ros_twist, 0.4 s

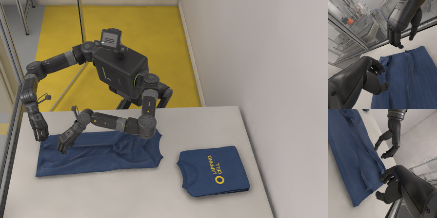R 613 -87 897, 26 6 -96, 25 96 13, 33, tips 15 23 125, 21 71 125, 4 71 125, -13 71 121, -28 74 110. L 588 67 899, 9 -3 -100, -93 36 -9, 33, tips 15 -23 124, 21 -71 125, 4 -71 125, -13 -71 122, -27 -73 109. Base. Camera 1244 970 2465, -57 -31 -76, -55 83 8

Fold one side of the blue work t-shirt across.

right_twist: {linear: {x: -0.020, y: -0.043, z: -0.018}, angular: {x: -0.17, y: -0.11, z: 0.37}}
right_gripper: {position: 0.033}
right_thumb: {thumb_x: 0.000, thumb_y: 0.000, thumb_z: 0.000}
right_index: {index_x: 0.000, index_y: 0.000, index_z: 0.000}
right_middle: {middle_x: 0.000, middle_y: 0.000, middle_z: 0.000}
right_ring: {ring_x: 0.000, ring_y: 0.000, ring_z: 0.000}
right_little: {little_x: 0.000, little_y: 0.000, little_z: 0.000}
left_twist: {linear: {x: 0.149, y: -0.048, z: -0.017}, angular: {x: 0.00, y: -0.01, z: -0.17}}
left_gripper: {position: 0.033}
left_thumb: {thumb_x: 0.000, thumb_y: 0.000, thumb_z: 0.000}
left_index: {index_x: 0.000, index_y: 0.000, index_z: 0.000}
left_middle: {middle_x: 0.000, middle_y: 0.000, middle_z: 0.000}
left_ring: {ring_x: 0.000, ring_y: 0.000, ring_z: 0.000}
left_little: {little_x: 0.000, little_y: 0.000, little_z: 0.000}
cmd_vel: {linear: {x: 0.000, y: 0.000}, angular: {z: 0.000}}
